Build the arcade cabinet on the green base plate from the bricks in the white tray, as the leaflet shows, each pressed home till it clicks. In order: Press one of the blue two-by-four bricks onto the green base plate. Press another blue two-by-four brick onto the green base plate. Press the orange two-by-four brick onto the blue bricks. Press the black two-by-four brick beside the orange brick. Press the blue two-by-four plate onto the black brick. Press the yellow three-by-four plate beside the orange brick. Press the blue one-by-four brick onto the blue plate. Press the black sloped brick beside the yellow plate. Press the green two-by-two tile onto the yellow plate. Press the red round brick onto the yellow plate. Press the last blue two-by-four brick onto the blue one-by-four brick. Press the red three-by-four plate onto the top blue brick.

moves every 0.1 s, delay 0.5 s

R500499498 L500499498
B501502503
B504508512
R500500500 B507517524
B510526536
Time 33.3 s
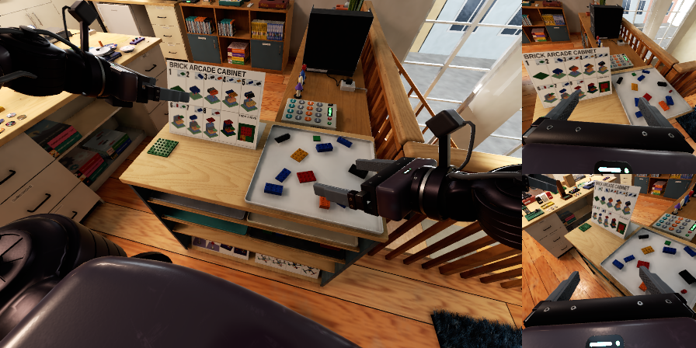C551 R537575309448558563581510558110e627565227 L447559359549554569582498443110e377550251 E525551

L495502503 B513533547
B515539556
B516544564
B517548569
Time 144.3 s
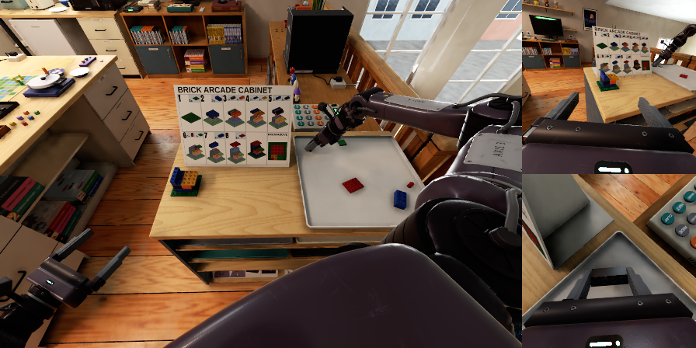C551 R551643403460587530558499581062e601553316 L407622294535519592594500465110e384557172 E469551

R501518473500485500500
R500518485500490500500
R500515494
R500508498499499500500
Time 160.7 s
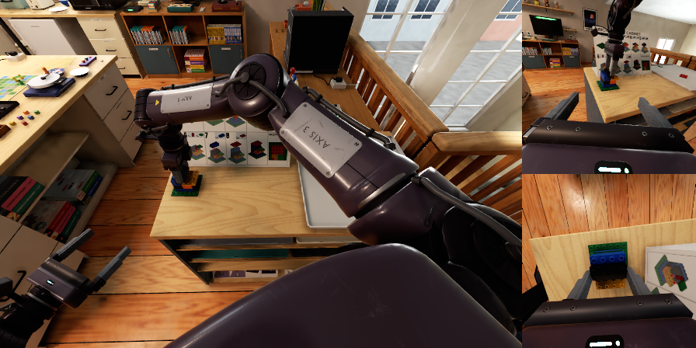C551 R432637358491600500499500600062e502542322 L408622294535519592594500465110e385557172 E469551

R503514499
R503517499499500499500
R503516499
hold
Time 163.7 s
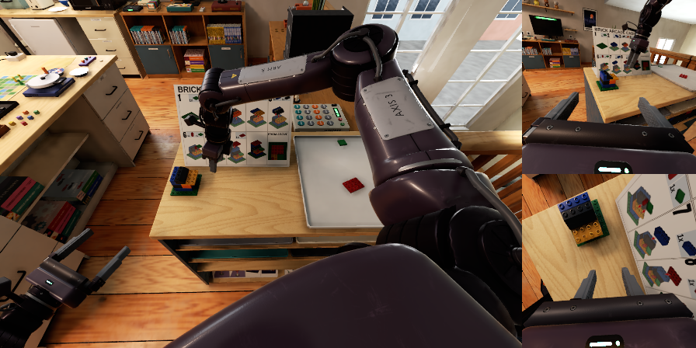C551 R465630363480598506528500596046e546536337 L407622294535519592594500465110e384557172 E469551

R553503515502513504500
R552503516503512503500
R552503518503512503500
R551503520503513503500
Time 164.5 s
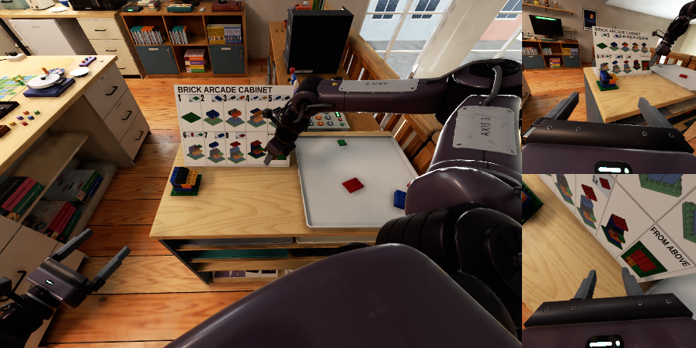C551 R511633375473594522563500578046e591544324 L407622294535519592594500465110e384557172 E469551

R548502527504513502500
R548502528504512502500
R548502529505513502500
R547502529505513502500
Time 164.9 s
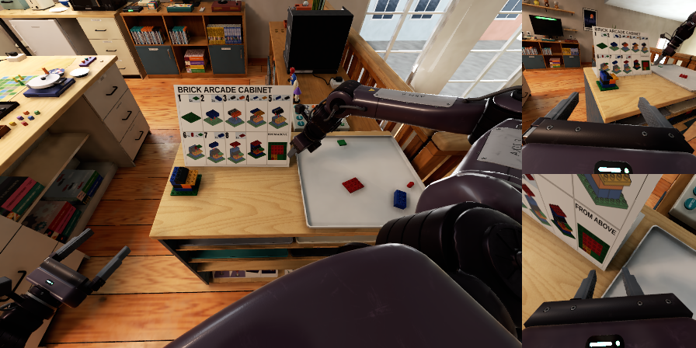C551 R534635386473591531576501564046e603550314 L407622294535519592594500465110e384557173 E469551

R547503528505513501500
R547503527505512501500
R543504525504511501500
R538506522504510501500
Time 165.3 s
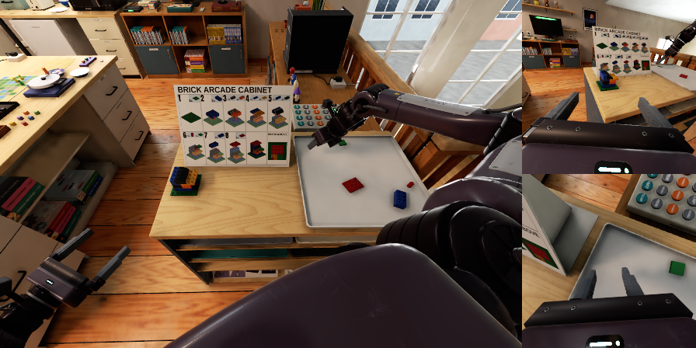C551 R555636398477588541587501549046e608552308 L407622294535519592594500465110e383557173 E469551

R527509515503508500500
R516511508502505500500
R506507503
R501501500501501500500
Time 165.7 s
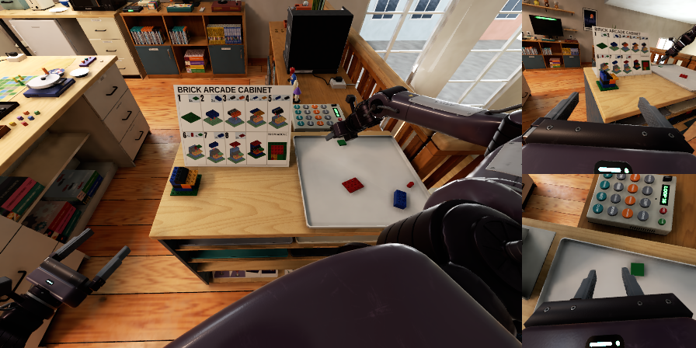C551 R576638412483585551595500531046e607552308 L407622294535519592594500465110e383557173 E469551

hold
hold
hold
hold
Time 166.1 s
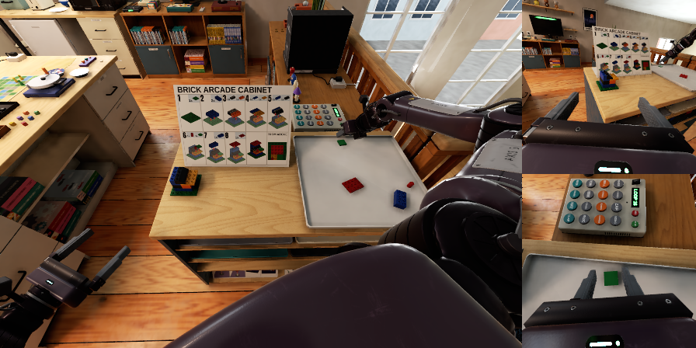C551 R588643419489582555598500519046e604553312 L407622294535519592594500465110e383557172 E469551

R497499498
hold
R498498498
hold
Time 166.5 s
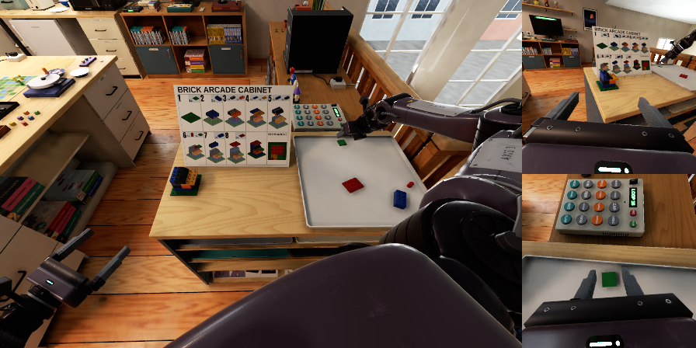C551 R589643420489582556598500518046e604553313 L407622294535519592594500465110e383557173 E469551

hold
hold
hold
hold
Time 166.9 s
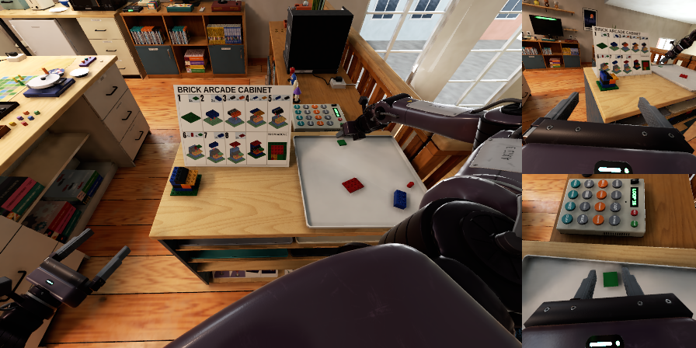C551 R588643420489582556598500518046e604553312 L407622294535519592594500465110e383557172 E469551

hold
R501508498
R501517498
R501517498
R500513498
R500506498
hold
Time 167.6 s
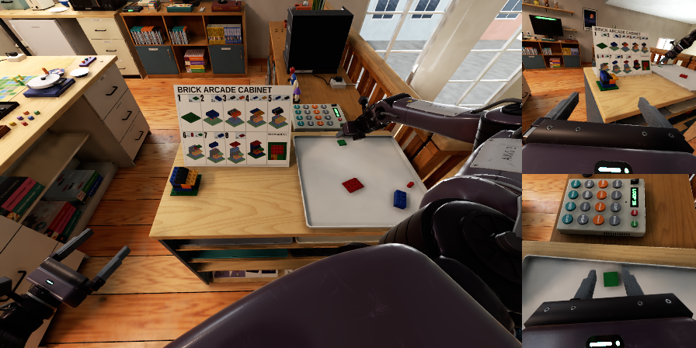C551 R588643420489582556598500518046e604553312 L407622294535519592594500465110e383557173 E469551

hold
R500498499501500499460
R500499499500500499460
R500499499500500500460
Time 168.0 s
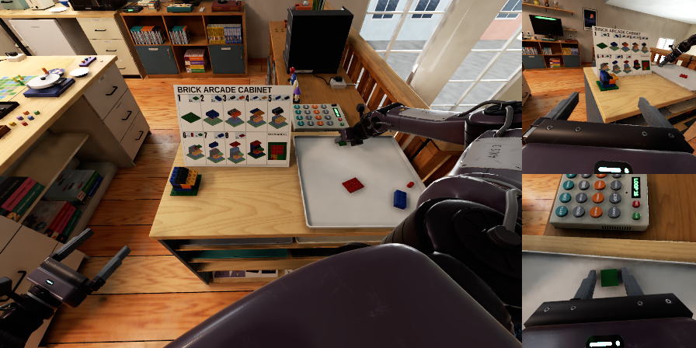C551 R589651419489582556598500518046e602554315 L407622294535519592594500465110e383557172 E469551

hold
R500498499500500500467
hold
hold
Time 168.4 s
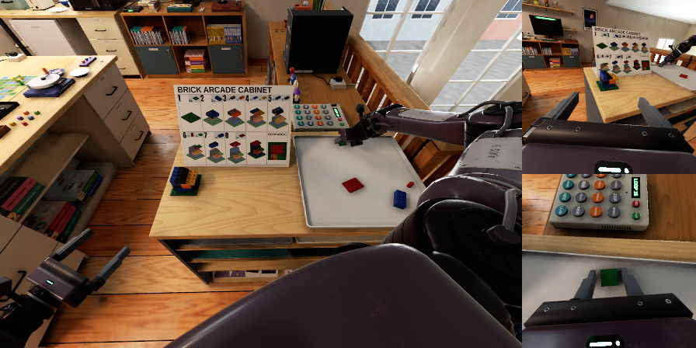C551 R589651419490582557598499518046e602555315 L407622294535519592594500465110e383557172 E469551

hold
hold
hold
R499486498500499500500
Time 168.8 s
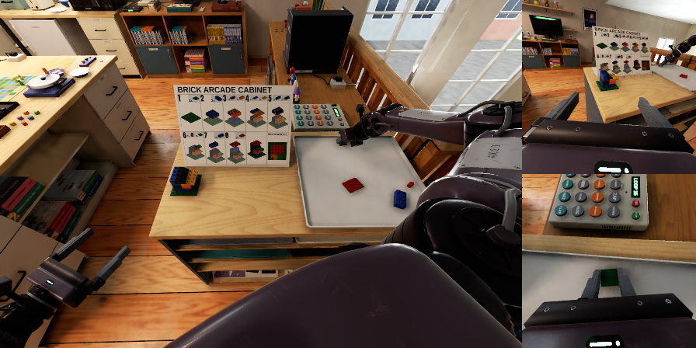C551 R589651419490582556598500518030e602555315 L407622294535519592594500465110e383557172 E469551

R496473497500497500500
R485469489500494500500
R471471481500490500500
R461478475500488500500
R455486472500487500500
R453492471500487500500
R453494471500487500500
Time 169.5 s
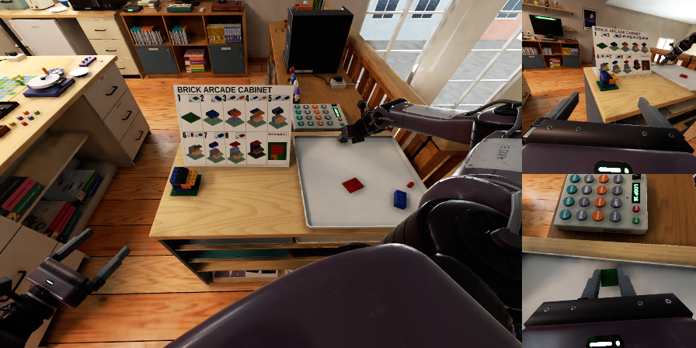C551 R588645419489582556598500520030e604553312 L407622294535519592594500465110e383557172 E469551

R453495471499487500500
R453495471499487501500
R452495471500487501500
R452495472500487500500
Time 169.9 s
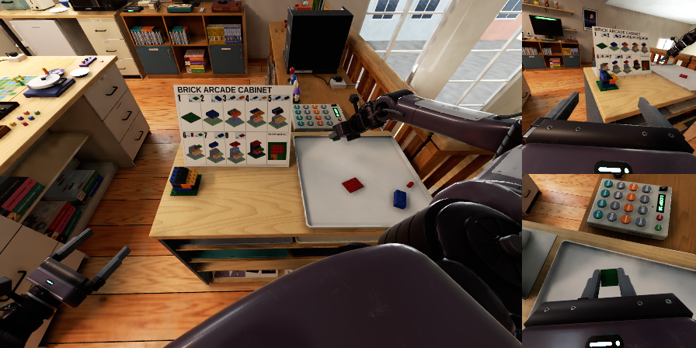C551 R572636409479582554593499537030e610553305 L407622294535519592594500465110e383557173 E469551

R451495474500487500500
R450495476500487500500
R450495477500487500500
R450495478500487501500
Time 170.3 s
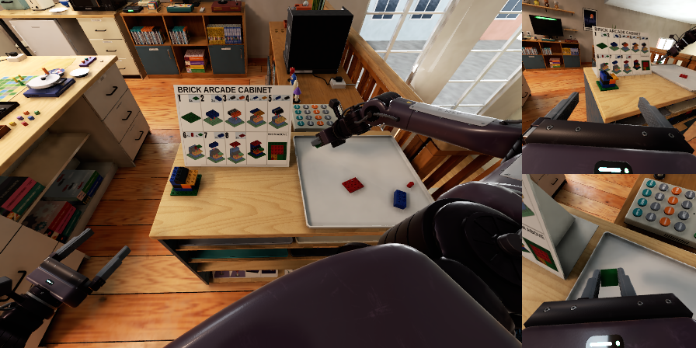C551 R551634396469582548584500555030e611553302 L407622294535519592594500465110e383557173 E469551

R450495480499487501500e481494524 Le500502501
R448495482500487500500
R448493484501487500500
R448496484500487500500
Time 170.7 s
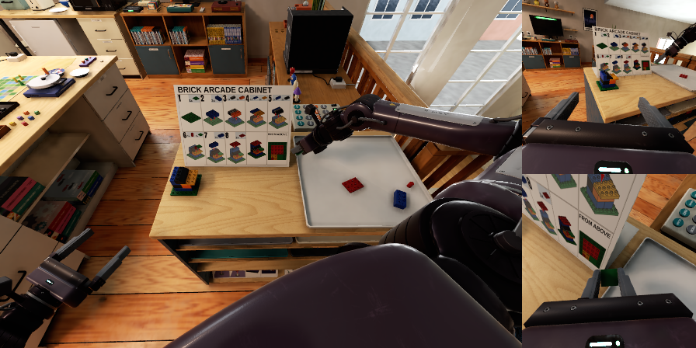C551 R530632385460582541571499570030e609553306 L407622294535519592594500465110e383557173 E469551

R448494487500487500500
R448495487499487500500
R447495489500487501500e459494525
R447495491500487501500
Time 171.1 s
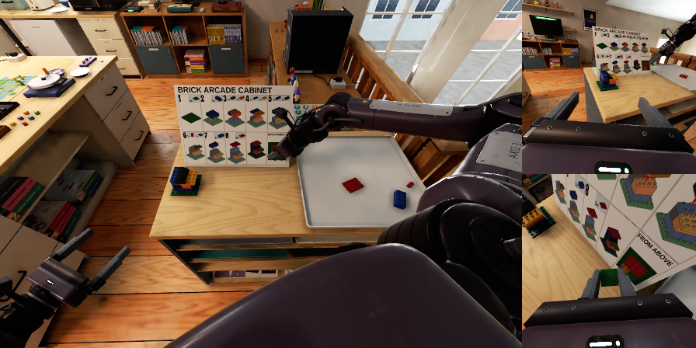C551 R507630376453582532556500583030e601551316 L407622294535519592594500465110e384557172 E469551

R448494492500488500500
R448494491500488500500
R448496491501487500500
R450498492501487501500
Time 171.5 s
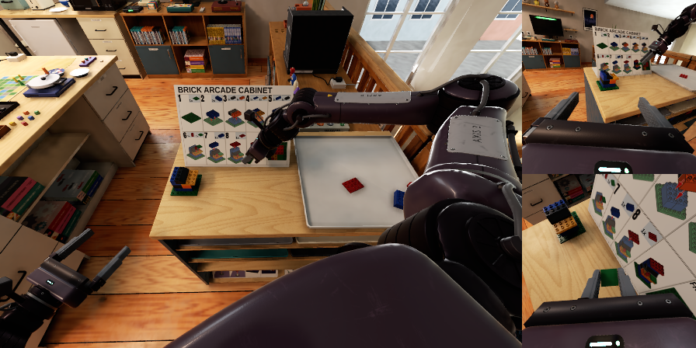C551 R484628370448582522538500592030e587549327 L407622294535519592594500465110e384557172 E469551

R456503492500489501500
R464508493500491500500
R478511496500494500500
R492513498500497501500
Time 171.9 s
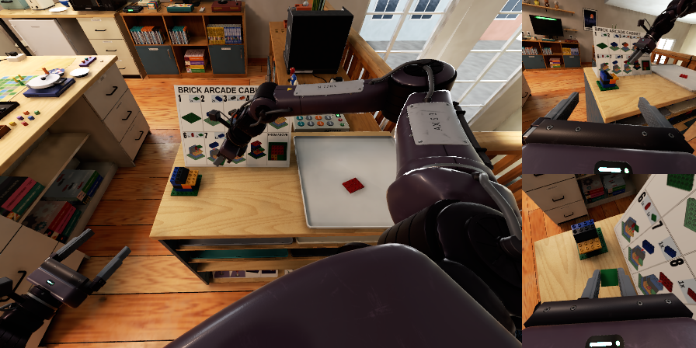C551 R460626366444582511519500598030e568547336 L407622294535519592594500465110e384557172 E469551

R500508499
R502502500
hold
hold
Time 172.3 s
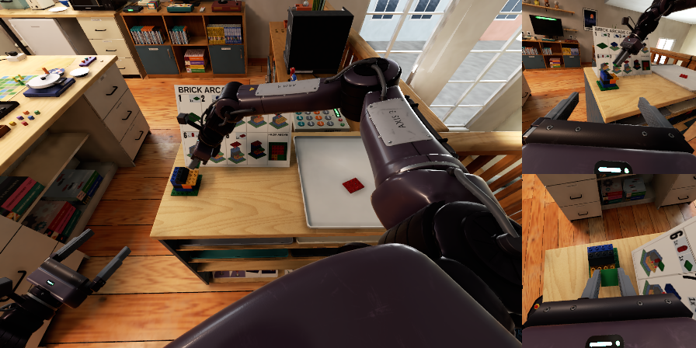C551 R440628362443582501502500600030e549549338 L407622294535519592594500465110e384557172 E469551

hold
hold
R503499500
R504500500
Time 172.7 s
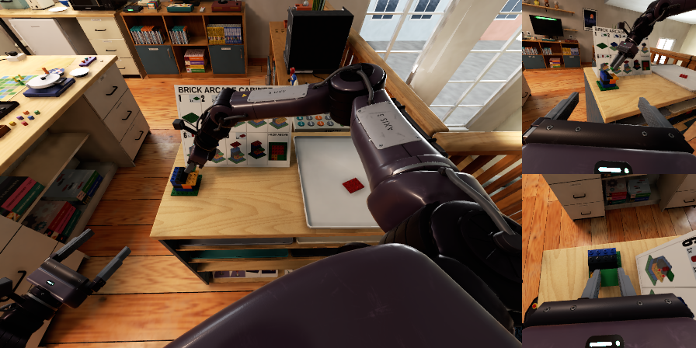C551 R437632362442582499499500600030e546551338 L407622294535519592594500465110e384557172 E469551

hold
R502499500
hold
hold
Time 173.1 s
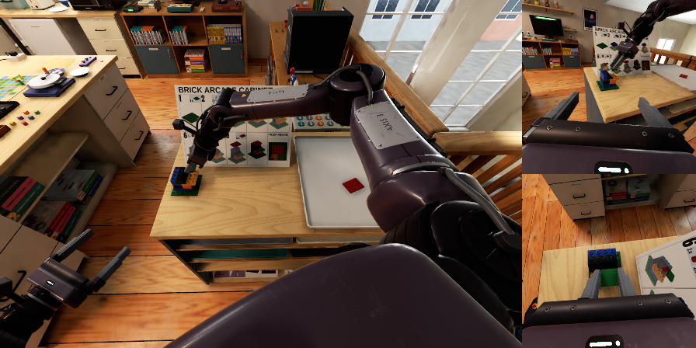C551 R437632362443582499499500600030e546551338 L407622294535519592594500465110e384557172 E469551

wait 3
R500501500
R499504500
R499506499e493500500
R500508499501500500500
R501509499
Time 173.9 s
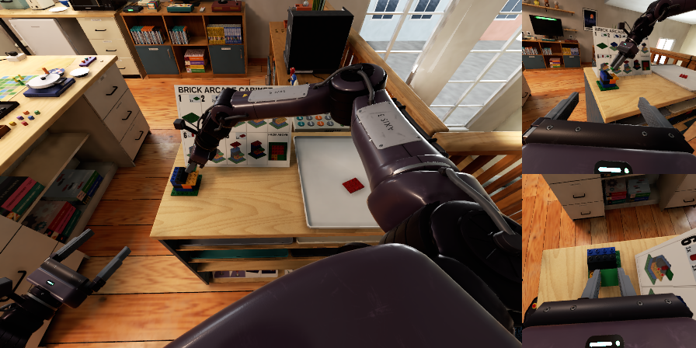C551 R438632362443582499499500600030e546551338 L407622294535519592594500465110e384557172 E469551

R501509499500500500500
R501507500
R501504500
R502503500
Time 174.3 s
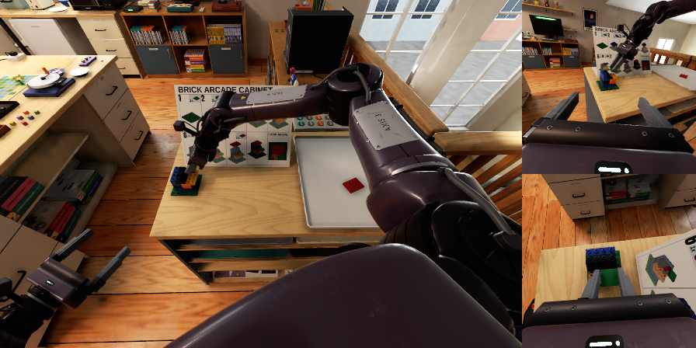C551 R437634362443582500499500600030e545550338 L407622294535519592594500465110e384557172 E469551

R502503500
R502505499500500499500
R503508499
R503511499500500498500
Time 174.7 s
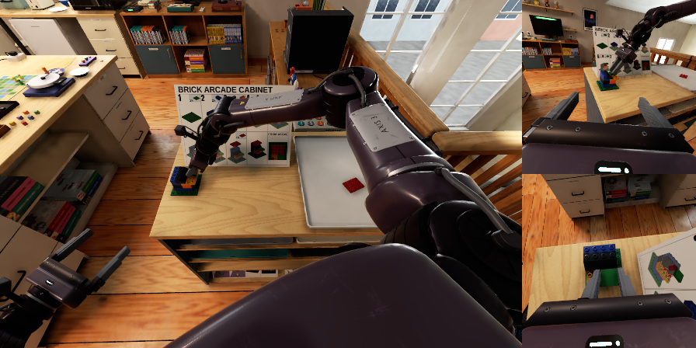C551 R437638362443582500499500600030e543552338 L407622294535519592594500465110e384557172 E469551

R504513499
hold
R504511499
hold
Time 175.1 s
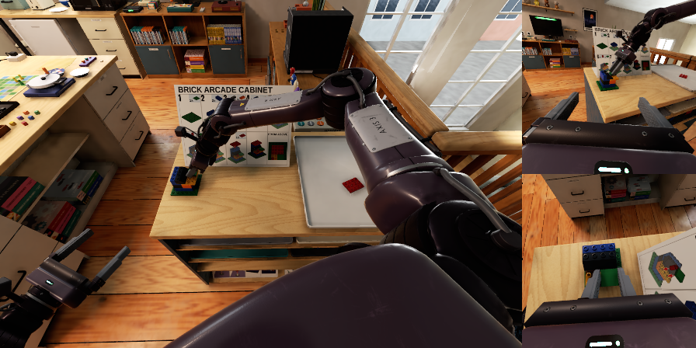C551 R436639363443582500499499600030e543553339 L407622294535519592594500465110e384557172 E469551

hold
hold
R503506499
R502501499500500499511
R502500499500500500500
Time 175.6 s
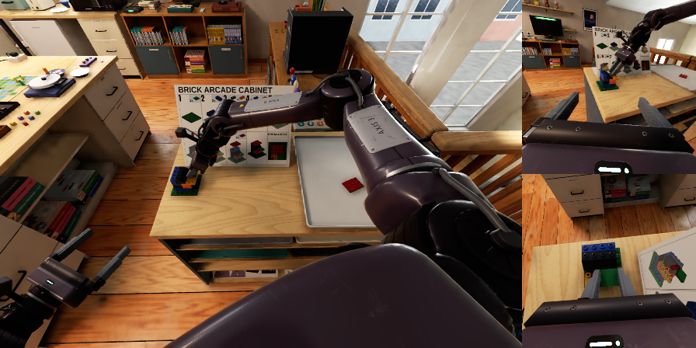C551 R436639363443582500499499600030e542553339 L407622295535519592594500465110e384557173 E469551

hold
hold
R501500499
hold
hold
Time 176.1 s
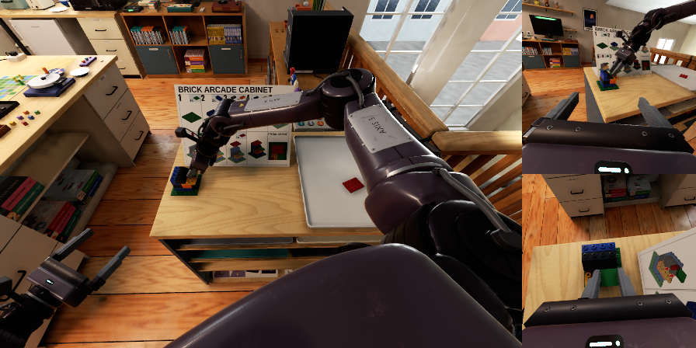C551 R437639362443582500499499600030e543553338 L407622294535519592594500465110e384557172 E469551

hold
R503487500500501500500
R507476500500503500489
R523475500501506500500
R539481498500508500500
R549489499500510499500
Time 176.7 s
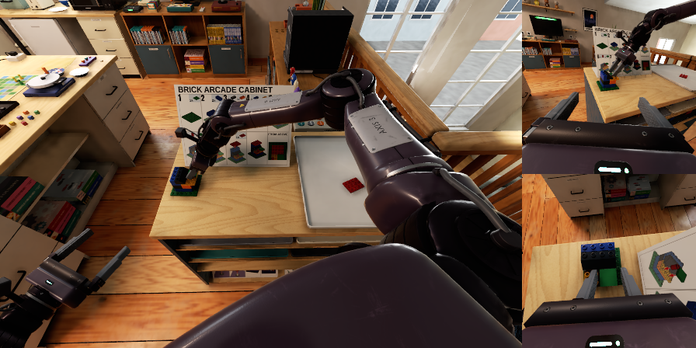C551 R437639362443582500499499600041e543553338 L407622294535519592594500465110e384557172 E469551

R553496499500511499500
R554500499499511499500
R553502499499511499500
R553503499500510499500e543501482
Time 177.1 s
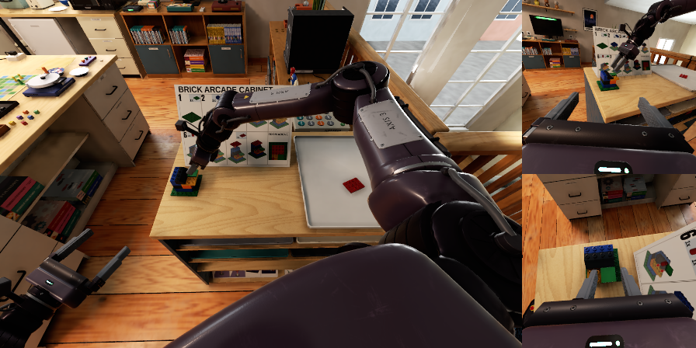C551 R441632362443582503504499600041e550549338 L407622294535519592594500465110e385557172 E469551

R554503498500510499500e541501479
R554502498499511499500e539503476
R554502499499511499500e538503472
R553502499500511500500
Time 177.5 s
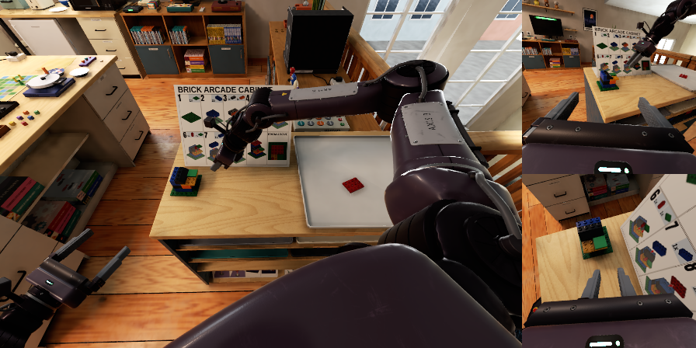C551 R463629362446583512520499598030e570548335 L407622294535519592594500465110e384557172 E469551

R553502498500511500500
R554503498499511499500
R553502499499511499500
R553502499500511499500
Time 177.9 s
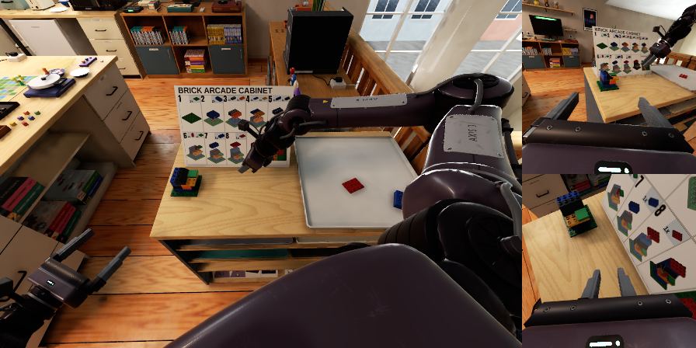C551 R487631362449584521536499593030e590549325 L407622294535519592594500465110e384557172 E469551

R554502498500511499500
R553502498499511499500
R553502497499511499500e514505461
R553502498499511499500e511507462
